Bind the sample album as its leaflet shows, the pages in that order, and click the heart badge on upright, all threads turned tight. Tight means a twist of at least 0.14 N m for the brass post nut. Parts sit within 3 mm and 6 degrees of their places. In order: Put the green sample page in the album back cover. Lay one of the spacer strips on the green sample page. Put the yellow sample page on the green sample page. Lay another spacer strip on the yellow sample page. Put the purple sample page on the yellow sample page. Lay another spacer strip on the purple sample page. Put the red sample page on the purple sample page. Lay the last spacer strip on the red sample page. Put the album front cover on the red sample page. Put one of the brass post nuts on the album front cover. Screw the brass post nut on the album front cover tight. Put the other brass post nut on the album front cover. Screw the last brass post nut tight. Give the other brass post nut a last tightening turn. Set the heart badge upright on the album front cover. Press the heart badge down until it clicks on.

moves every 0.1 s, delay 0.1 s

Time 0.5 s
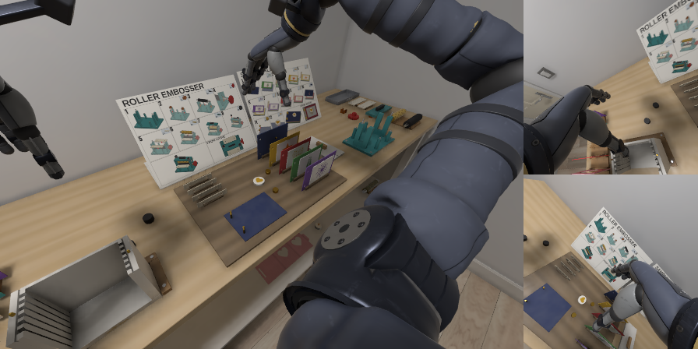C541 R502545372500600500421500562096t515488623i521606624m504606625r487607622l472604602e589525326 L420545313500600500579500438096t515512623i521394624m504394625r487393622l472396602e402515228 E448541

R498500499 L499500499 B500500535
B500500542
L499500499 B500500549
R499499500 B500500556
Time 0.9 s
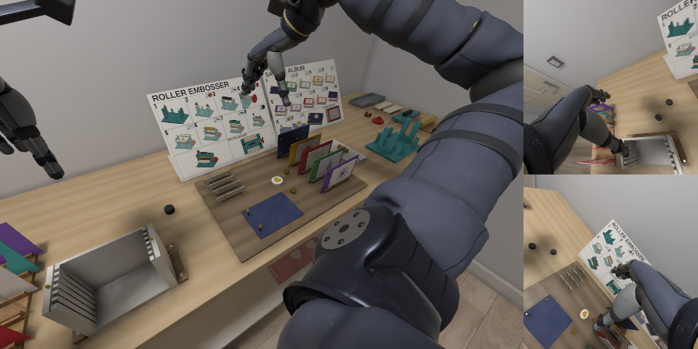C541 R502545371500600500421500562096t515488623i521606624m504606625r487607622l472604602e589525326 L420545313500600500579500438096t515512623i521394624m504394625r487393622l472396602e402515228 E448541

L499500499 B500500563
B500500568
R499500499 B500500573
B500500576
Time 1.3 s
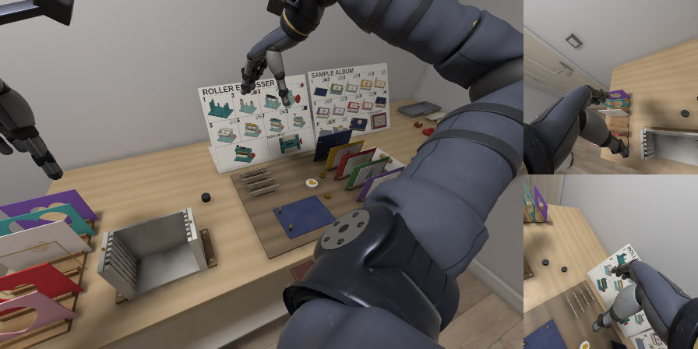C541 R502545372500600500421500562096t515488623i521606624m504606625r487607622l472604602e589525326 L420545313500600500579500438096t515512623i521394624m504394625r487393622l472396602e402515228 E448541

B500500580
B500500582
B500500584
B500500584
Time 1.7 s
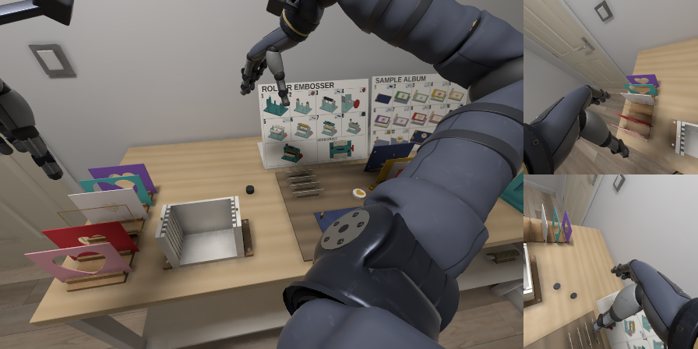C541 R502545372500600500421500562096t515488623i521606624m504606625r487607622l472604602e589525326 L420545313500600500579500438096t515512623i521394624m504394625r487393622l472396602e402515228 E448541

L500499499 B500500584
B500500583
B500500581
L500500499 B500500577
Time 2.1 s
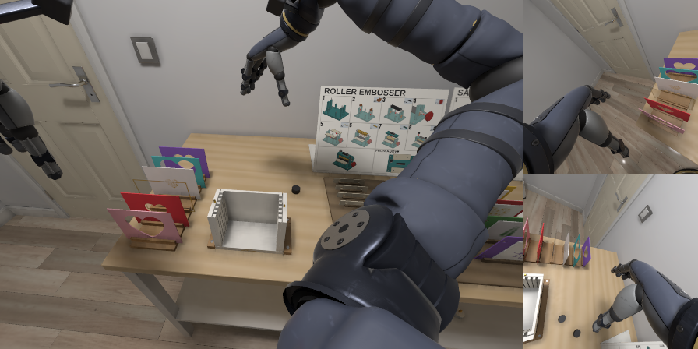C541 R502545372500600500421500562096t515488623i521606624m504606625r487607622l472604602e589525326 L420545312500600500579500438096t515512623i521394624m504394625r487393622l472396602e402515227 E448541

B500500573
B500500569
B500500563
B500500557
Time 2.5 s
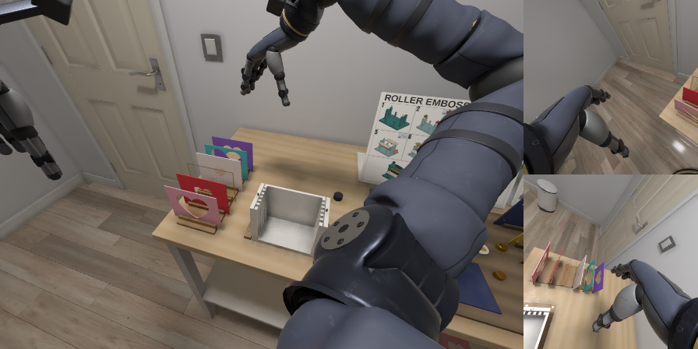C541 R502545372500600500421500562096t515488623i521606624m504606625r487607622l472604602e589525326 L420545312500600500579500438096t515512623i521394624m504394625r487393622l472396602e402515227 E448541

B500500550
R501500500 L501500501 B500500543
B500500535
R501500500 B500500527
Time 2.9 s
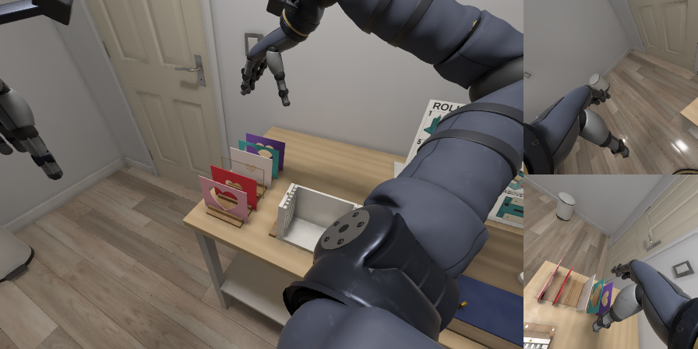C541 R502545372500600500421500562096t515488623i521606624m504606625r487607622l472604602e590525326 L420545313500600500579500438096t515512623i521394624m504394625r487393622l472396602e402515228 E448541

B500500518
R501500500 B500500509
R502500500 L502499500 B497500503
B489500500
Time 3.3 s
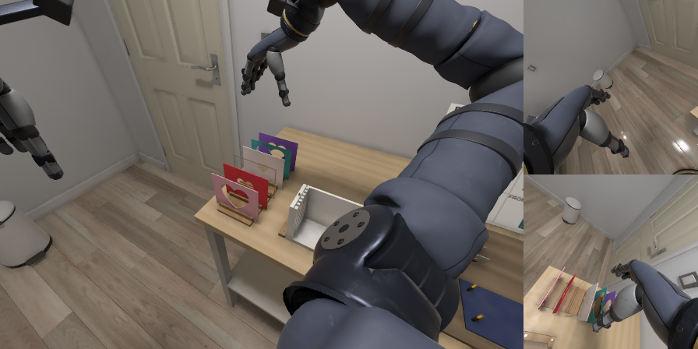C541 R502545372500600500421500562096t515488623i521606624m504606625r487607622l472604602e590525326 L421545313500600500579500438096t515512623i521394624m504394625r487393622l472396602e402515228 E448541

R502499499 L502499500 B477500500
B465500500
B454500500
B445500500
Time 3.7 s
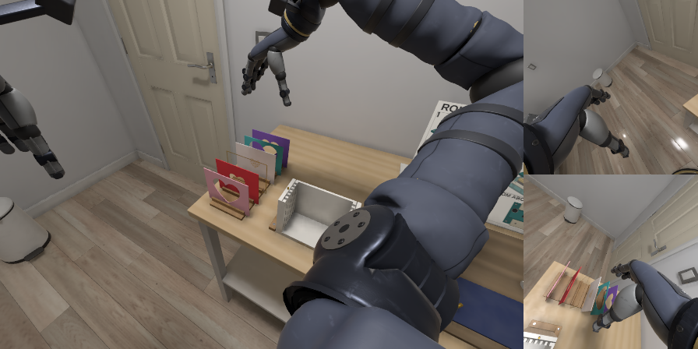C541 R502545372500600500421500562096t515488623i521606624m504606625r487607622l472604602e590525326 L421545313500600500579500438096t515512623i521394624m504394625r487393622l472396602e402515228 E448541

B439500501
B436500501
B435500501
B435500501
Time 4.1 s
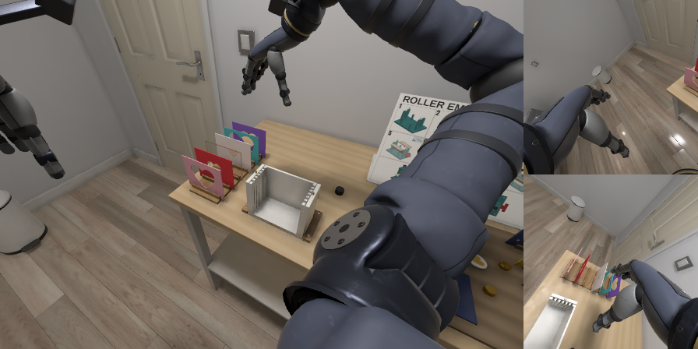C541 R502545372500600500421500562096t515488623i521606624m504606625r487607622l472604602e590525326 L421545313500600500579500438096t515512623i521394624m504394625r487393622l472396602e402515228 E448541

B439500501
B445500501
B454500500
B464500500
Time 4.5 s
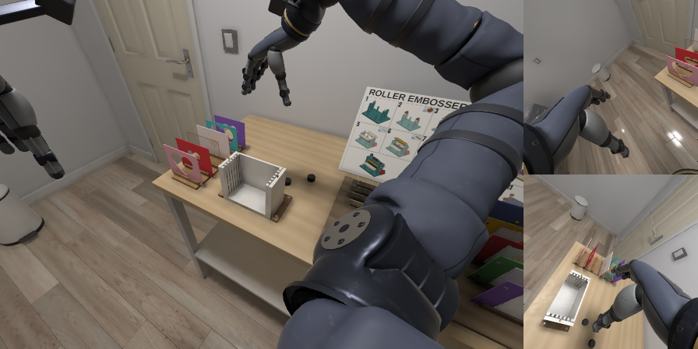C540 R502544372499600500421499562096t515488623i521606624m504606625r487607622l472604602e589525326 L421544313500600500579500438096t515512623i521394624m504394625r487393622l472396602e401515228 E448541

B475500500
B488500500
B497500498
B501500492
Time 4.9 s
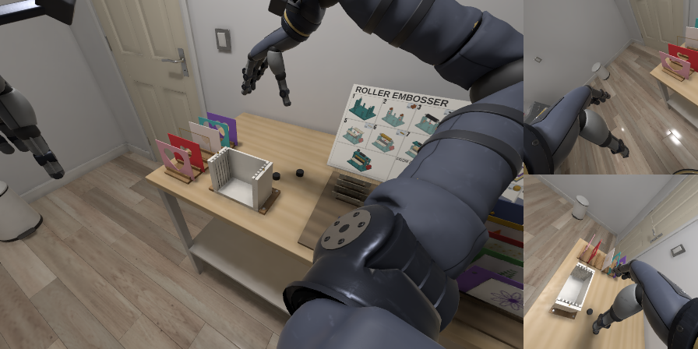C540 R502544372500600500421499562096t515488623i521606624m504606625r487607622l472604602e589525326 L421545313500600500579500438096t515512623i521394624m504394625r487393622l472396602e402515228 E448541

L498501501 B501500484
B501500476
R503499499 L503499499 B501500469
B502500462
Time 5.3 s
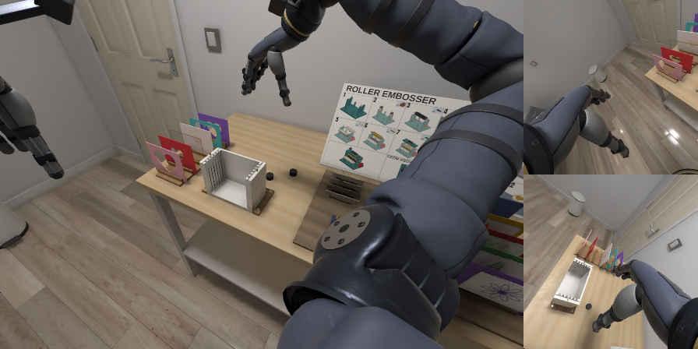C540 R502545372500600500421500562096t515488623i521606624m504606625r487607622l472604602e590525326 L421545313500600500579500438096t515512623i521394624m504394625r487393622l472396602e402515228 E448541

B502500455
B502500449
R501500500 L501500501 B502500443
L502499500 B502500438
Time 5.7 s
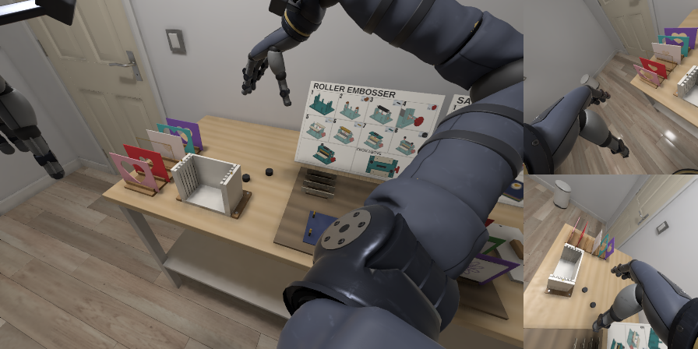C541 R503545372500600500421500562096t515488623i521606624m504606625r487607622l472604602e590525326 L421545313500600500579500438096t515512623i521394624m504394625r487393622l472396602e402515228 E448541

B502500433
R501500500 B503500429
L500500500 B503500425
B503500421
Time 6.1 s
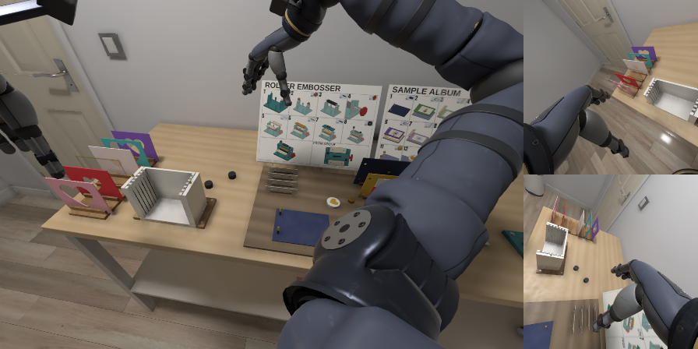C541 R503545372500600500421500562096t515488623i521606624m504606625r487607622l472604602e590525326 L421545313500600500579500438096t515512623i521394624m504394625r487393622l472396602e402515228 E448541

B503500418
B503500416
B503500415
B503500415
